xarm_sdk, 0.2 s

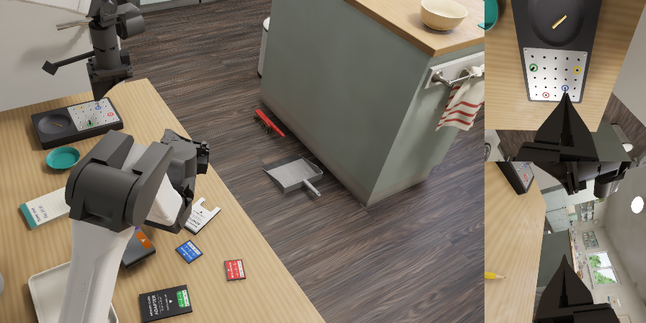R 451 99 94, 60 80 -6, 5 3 100, 0. L 390 346 58, 4 2 -100, 25 97 3, 2. Camera 85 -563 736, 48 54 -69, 79 -60 9
right.set_servo_cartesian([450.7, 99.4, 93.7, 93.2, -1.4, 142.9])
right.set_gripper_position(0)
left.set_servo_cartesian([389.6, 346.0, 57.6, 178.5, 1.9, 165.3])
left.set_gripper_position(20)

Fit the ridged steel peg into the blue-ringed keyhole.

right.set_servo_cartesian([450.6, 99.6, 93.4, 93.2, -1.4, 142.9])
left.set_servo_cartesian([389.1, 345.7, 52.9, 178.9, 1.2, 165.4])
left.set_gripper_position(0)
